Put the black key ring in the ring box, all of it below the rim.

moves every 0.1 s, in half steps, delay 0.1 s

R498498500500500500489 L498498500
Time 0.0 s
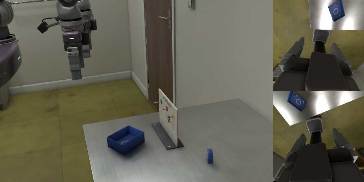C523 R450580479499600500508500400094e401475469 L448585546500600500507500400094e401475552

R505504505500500498500
R516514511501498494479
R537530522502496488500
R555544534505496483489
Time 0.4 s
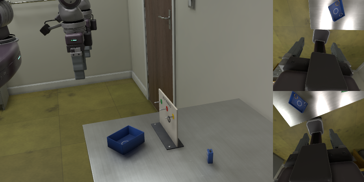C523 R451582480501600500508500400072e402476470 L448585546500600500507500400094e401475552

R570556540506496477500
R575560545506494475489
R579562546507494473500
R579562546507494473500
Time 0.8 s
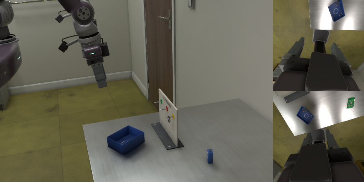C523 R468595490517598504513502401050e413484475 L448585546500600500507500400094e401475552

R579562548505494472500
R577560548505494472500
R577560546505494470500
R579560546505494470500
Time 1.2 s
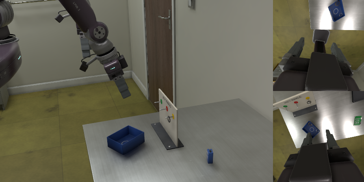C523 R486610500534594508517502402050e425498481 L448585546500600500507500400094e401475552

R577562546507494473500
R578562542505494472500
R575560535505494472500
R570560530504496474500
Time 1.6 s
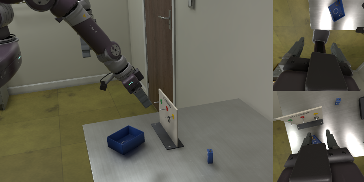C523 R503624509551585513522501402050e428521485 L448585547500600500507500400094e401475552

R557548522504496478500
R538534513503498482500
R519518505502498488500
R506504501
